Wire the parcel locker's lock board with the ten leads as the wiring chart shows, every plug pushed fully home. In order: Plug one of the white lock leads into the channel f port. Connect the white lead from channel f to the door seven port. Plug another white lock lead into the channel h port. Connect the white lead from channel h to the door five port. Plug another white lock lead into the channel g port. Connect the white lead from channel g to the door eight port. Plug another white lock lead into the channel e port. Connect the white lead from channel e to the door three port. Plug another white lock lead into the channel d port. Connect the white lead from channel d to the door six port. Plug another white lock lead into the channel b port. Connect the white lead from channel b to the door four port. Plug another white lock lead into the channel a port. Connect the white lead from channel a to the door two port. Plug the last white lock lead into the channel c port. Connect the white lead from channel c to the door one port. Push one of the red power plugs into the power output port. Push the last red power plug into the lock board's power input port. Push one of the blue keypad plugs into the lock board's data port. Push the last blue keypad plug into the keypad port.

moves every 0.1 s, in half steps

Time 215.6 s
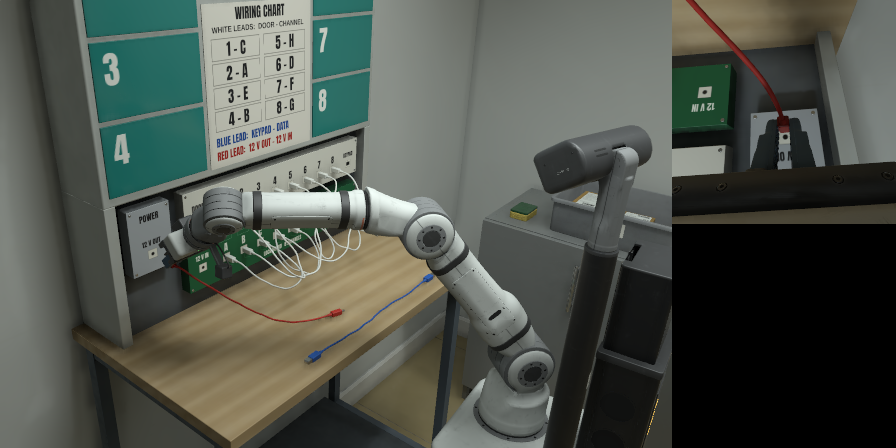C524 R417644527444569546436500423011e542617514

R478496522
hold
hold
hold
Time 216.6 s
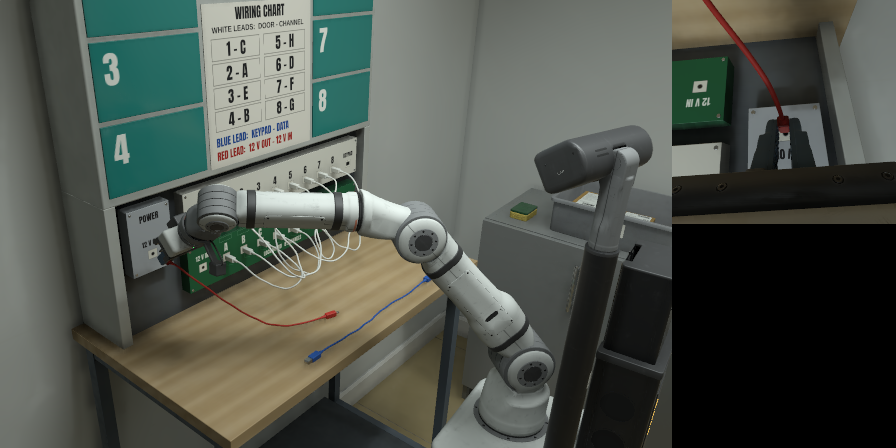C524 R415643529444568547436500423011e538619515

R479500518
R476502521
R482500517
R487498513
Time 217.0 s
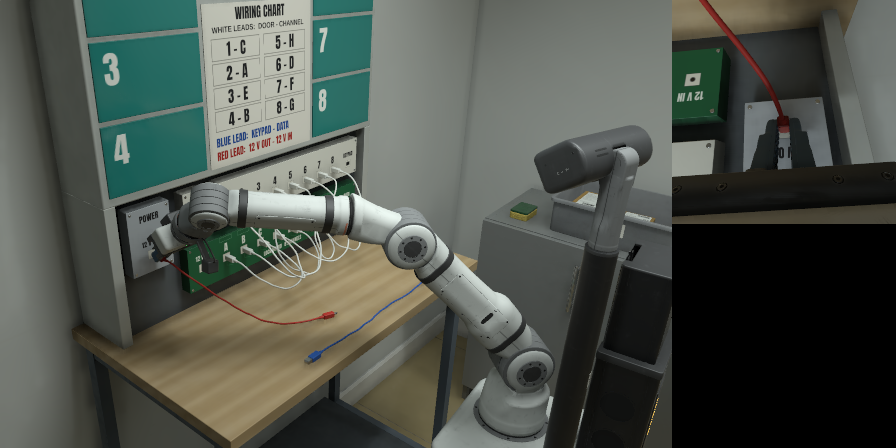C524 R411643532444568548436500424011e534623515

R485500514
R482502517501500503500
R481502519
R482502517
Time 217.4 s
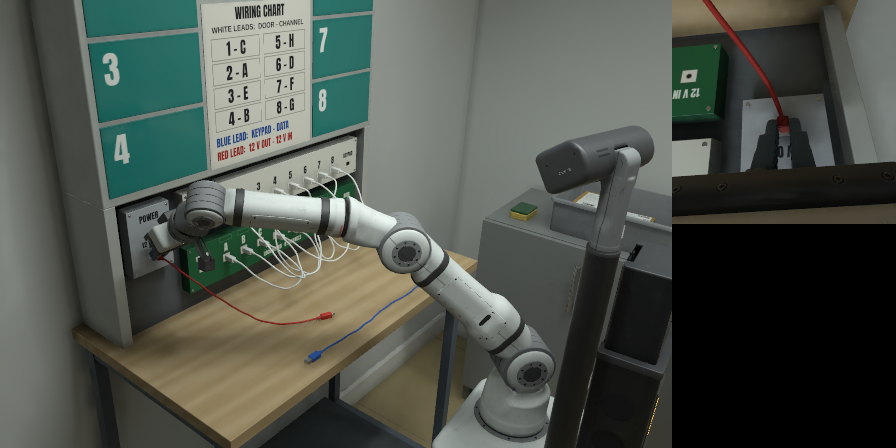C524 R410643533444568547435500424011e531626516

hold
hold
hold
R491502508
R495500502503500503517
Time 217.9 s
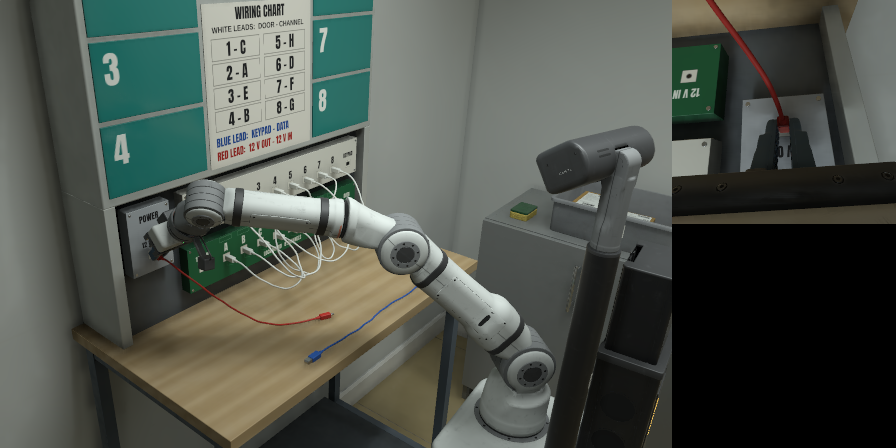C524 R410643533444568547435500424011e531626516

R497500503
hold
hold
R498500499
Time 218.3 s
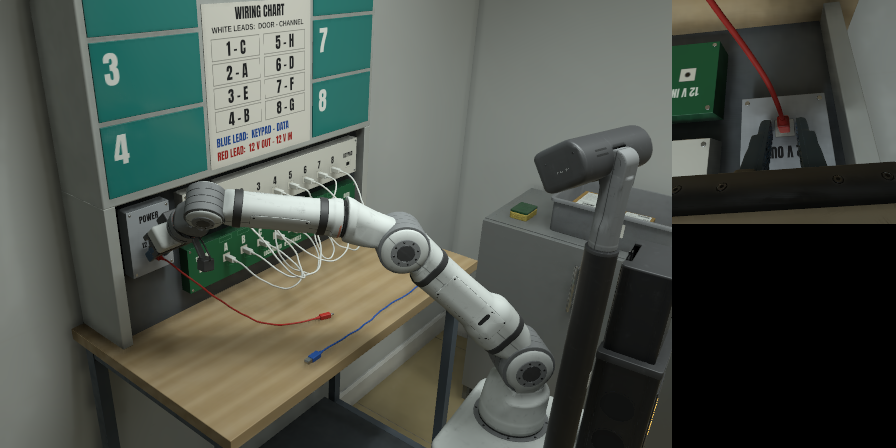C524 R409643534444568548435500424028e531626516

hold
R503496497
R511480491
R525460481500504500500
